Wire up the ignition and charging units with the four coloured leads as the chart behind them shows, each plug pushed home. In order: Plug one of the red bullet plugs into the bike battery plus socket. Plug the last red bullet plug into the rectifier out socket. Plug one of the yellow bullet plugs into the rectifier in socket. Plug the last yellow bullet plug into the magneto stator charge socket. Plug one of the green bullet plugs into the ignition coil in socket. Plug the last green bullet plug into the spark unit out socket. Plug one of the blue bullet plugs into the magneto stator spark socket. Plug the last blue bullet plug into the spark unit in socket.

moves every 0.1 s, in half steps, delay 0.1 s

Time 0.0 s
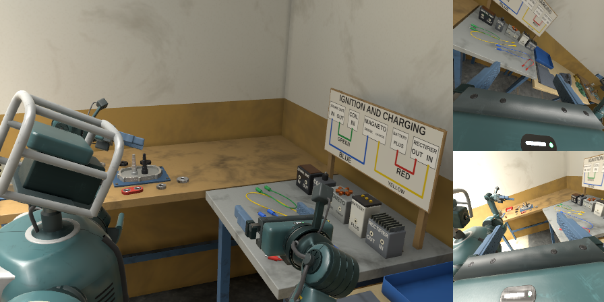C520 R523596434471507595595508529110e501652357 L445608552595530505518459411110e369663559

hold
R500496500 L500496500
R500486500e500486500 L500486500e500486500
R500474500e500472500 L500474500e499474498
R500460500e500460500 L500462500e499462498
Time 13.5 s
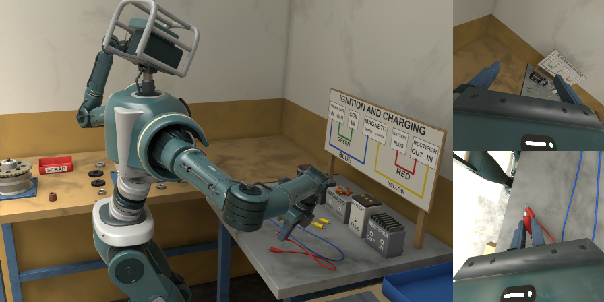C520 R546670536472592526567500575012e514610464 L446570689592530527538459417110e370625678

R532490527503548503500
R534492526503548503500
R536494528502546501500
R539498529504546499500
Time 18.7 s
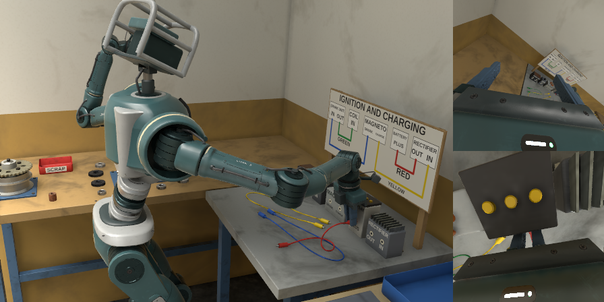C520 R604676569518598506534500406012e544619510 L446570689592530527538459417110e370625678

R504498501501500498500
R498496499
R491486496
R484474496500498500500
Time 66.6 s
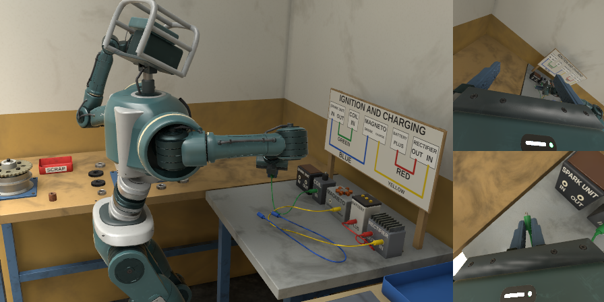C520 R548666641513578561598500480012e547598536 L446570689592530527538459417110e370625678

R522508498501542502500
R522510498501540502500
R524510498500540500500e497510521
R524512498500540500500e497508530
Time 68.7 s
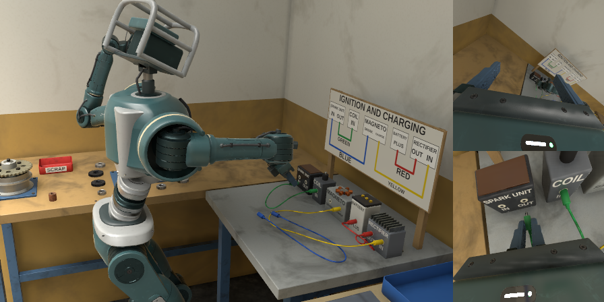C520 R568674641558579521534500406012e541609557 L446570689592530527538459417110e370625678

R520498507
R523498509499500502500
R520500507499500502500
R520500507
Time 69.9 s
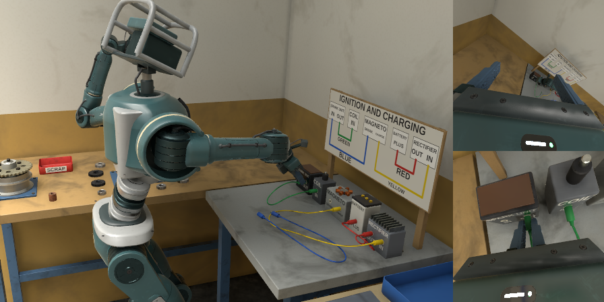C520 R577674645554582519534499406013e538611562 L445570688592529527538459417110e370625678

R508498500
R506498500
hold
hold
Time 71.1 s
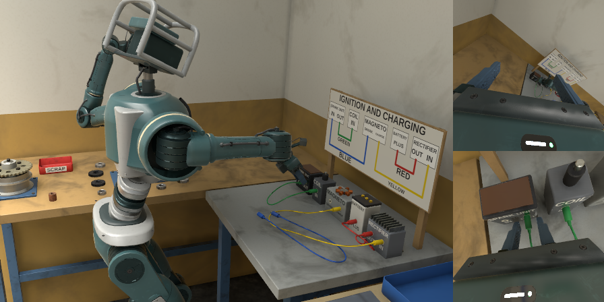C520 R575672643556580521535500406033e540608559 L446570689592530527538459417110e370625678

R474468463500478500500
R481476468500468500500
R484482469500462500500
R483482465500462500500
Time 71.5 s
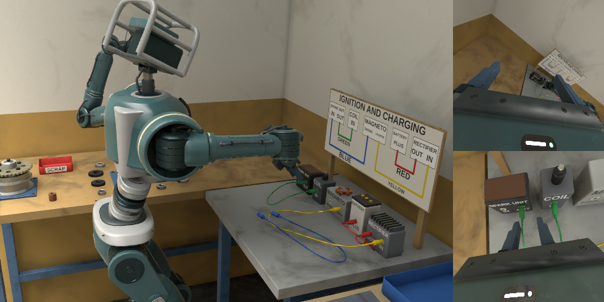C520 R570665636553580529548500412033e545603547 L446570689592530527538459417110e370625678

R484484463500462500500
R486486460500462500500
R486488460500462500500e503480431
R485490458500462500500
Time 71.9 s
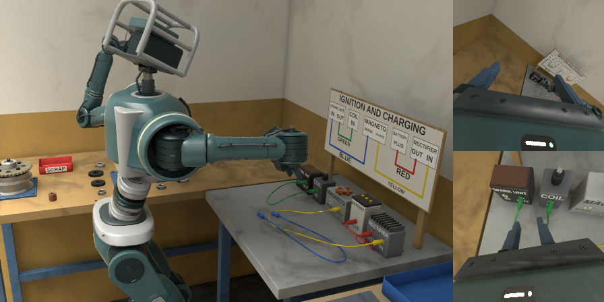C520 R567662629543580542570500429033e547600532 L446570689592530527538459417110e370625678

R487492456500462500500
R488494454500462500500
R488496454500462500500
R488498454500462500500
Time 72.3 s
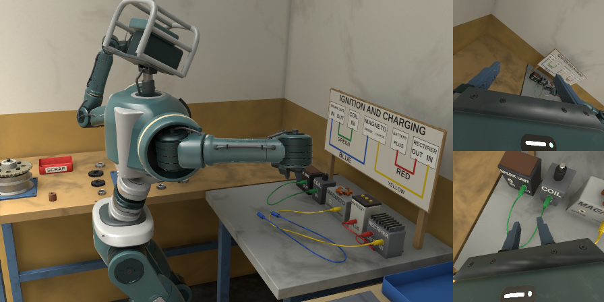C520 R564660621532580552585500448033e547597517 L446570689592530527538459417110e370625678

R488502455500462500500
R488502455500462500500
R488502455500462500500
R488504455500462500500e485504458
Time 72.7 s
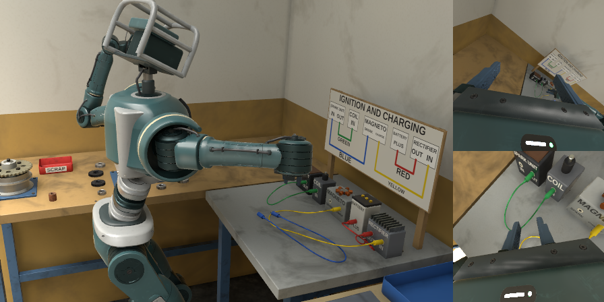C520 R562660610515580559597500476033e544597505 L446570689592530527538459417110e370625678

R489508457500460500500
R489508459500460500500
R488508460500460500500
R488512462500462500500
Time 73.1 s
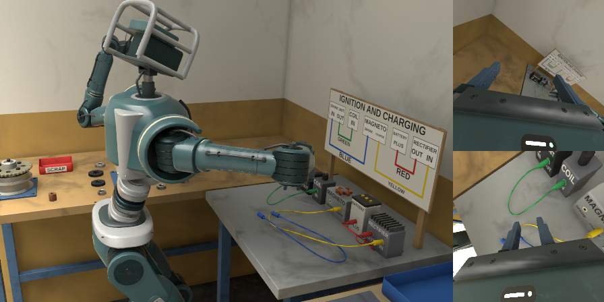C520 R559661601498579561600500504033e541600496 L446570689592530527538459417110e370625679

R487514466502462499500
R488514470502460499500
R489514474502460499500
R488514476500462500500
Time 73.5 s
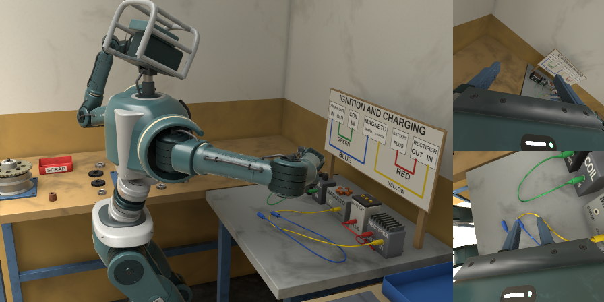C520 R557664593481579558595500531033e539605492 L446570689592530527538459417110e370625679

R489514480500462500500e506510515
R490514484500462500500e506508517
R489514490500466500500e510504522
R491516496500474500500e510506522
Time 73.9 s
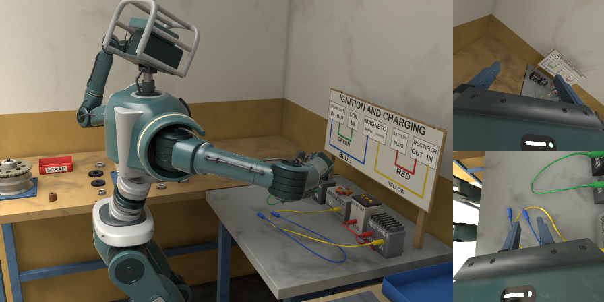C520 R555666589467578552585500553033e540608495 L446570689592530527538459417110e370625678

R496510499499484498500e506506515
R494508502
hold
hold
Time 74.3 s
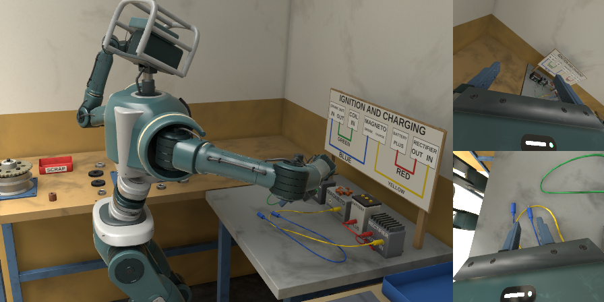C520 R553669588459579546575500567033e541609498 L446570689592530527538459417110e370625678

hold
R495520512500498500492
R488542524
R479556532
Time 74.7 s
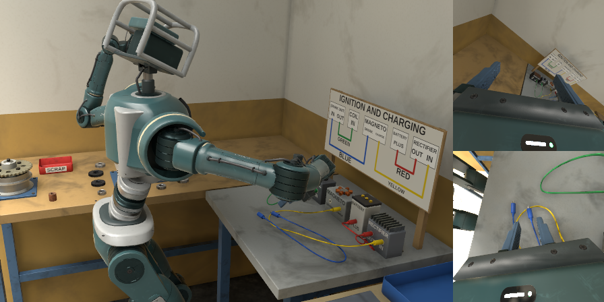C520 R552670589459579546574500567032e541610498 L446570689592530527538459417110e370625678

R478556535500498500500
R482548525
R488534516500500500500
R494520508
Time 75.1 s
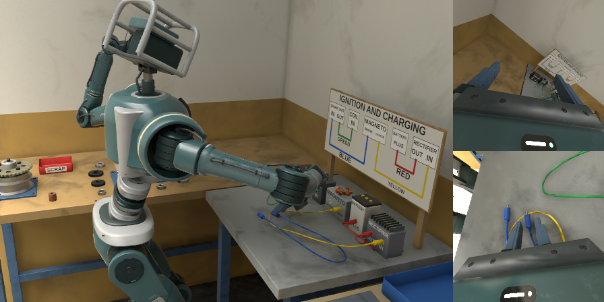C520 R548681596458579545573500568025e543615505 L446570689592530527538459417110e370625678

R497514505
hold
R501506502
hold
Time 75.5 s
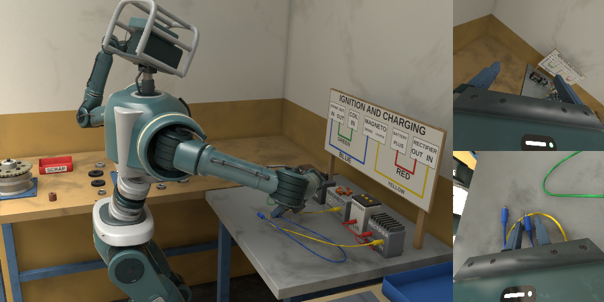C520 R547684597458579545574500568026e543617506 L446570688592530527538459417110e370625678

hold
R500506500500500500474
hold
R501504502
hold
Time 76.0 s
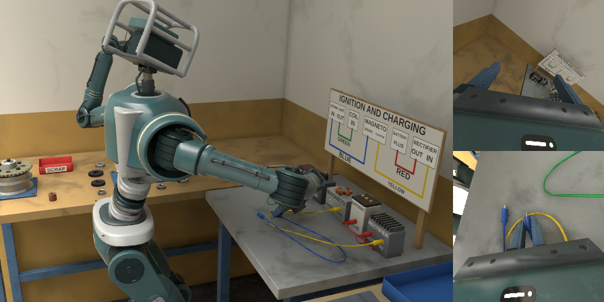C520 R547684597458578545574501568013e543617506 L446570688592530527538459417110e370625678

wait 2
R501494502
R502472501
R504456501500508500500
R507454502500520500500
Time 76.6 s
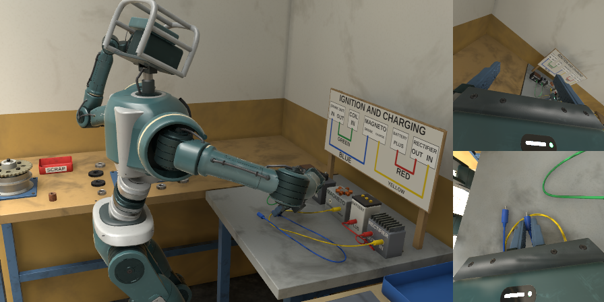C520 R547682597458579545574500568012e543616505 L446570689592530527538459417110e370625678

R509462504500532500500
R511468503500536500500e495468472
R513470503500538500500e492470471
R516474504500538500500e492478477
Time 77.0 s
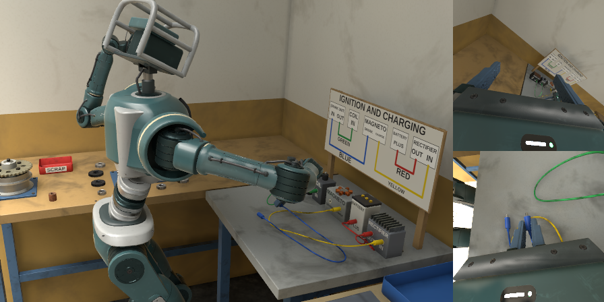C520 R549674597468579553586500552012e542610500 L446570689592530527538459417110e370625678

R518476506502538501500e493478479
R517482504501538502500
R519486503500538500500
R521488503499538498500
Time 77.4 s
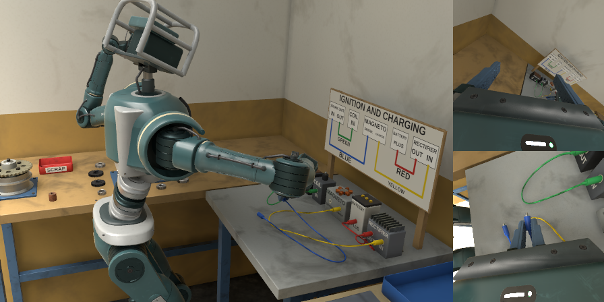C520 R553669598483578560596501527012e541605496 L446570689592530527538459417110e370625678

R521490501500538500500
R521492503498538501500
R521498503498538501500
R523500502500538500500
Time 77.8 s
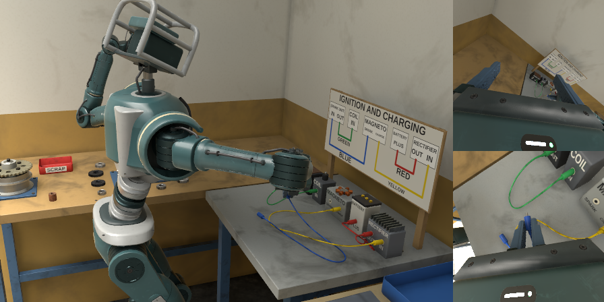C520 R557667599500579562600500500012e540601495 L446570689592530527538459417110e370625678

R523502502501538502500
R523504502501538502500e504492509
R523506502500538500500
R525508502500538500500
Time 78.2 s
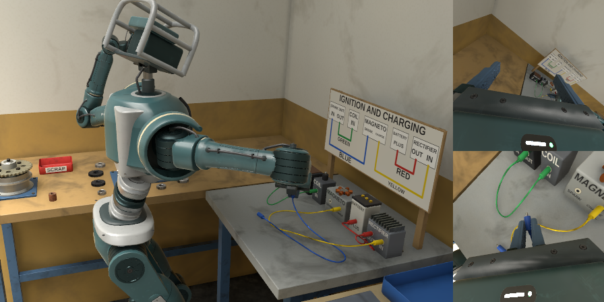C520 R562667599517579559596500473012e541599496 L446570689592530527538459417110e370625678

R527510501500540500500
R527512499500540500500
R527512501500538500500
R527512501500538500500
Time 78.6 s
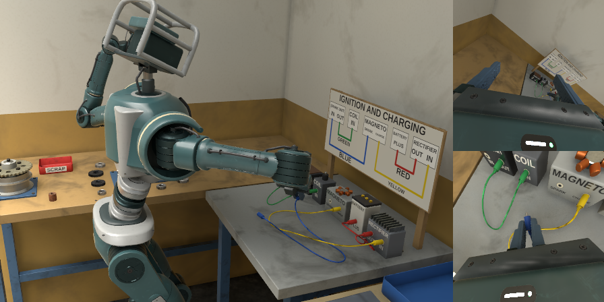C520 R567669600532579552585500447012e542602499 L446570689592530527538459417110e370625678

R525512502500540500500e509516529
R525512502500538500500e509512529
R525514500500538500500e509516535
R527512499500538500500e509512533
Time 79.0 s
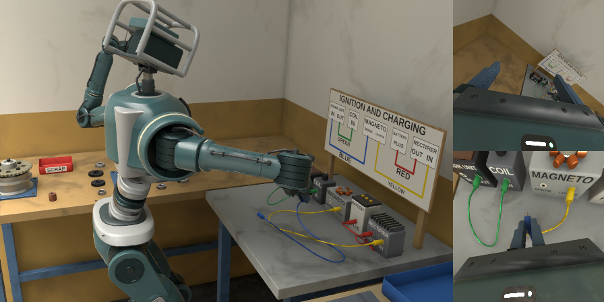C520 R572671600544579543570500428012e544606505 L446570689592530527538459417110e370625678

R525510502500538500500
R525508502500536500500
R521506503500532500500
R521504503500522500500
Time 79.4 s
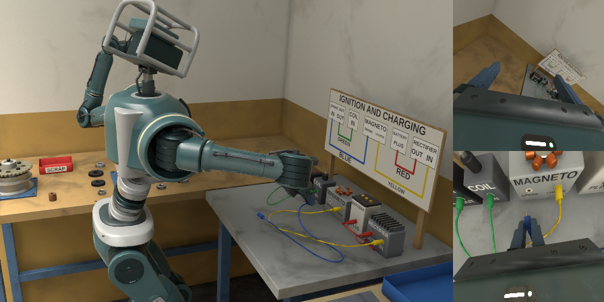C520 R578673600554579530548500412012e546608513 L446570689592530527538459417110e370625678

R517502504500512500500
R516502504500506500500
R511500503
R507500502
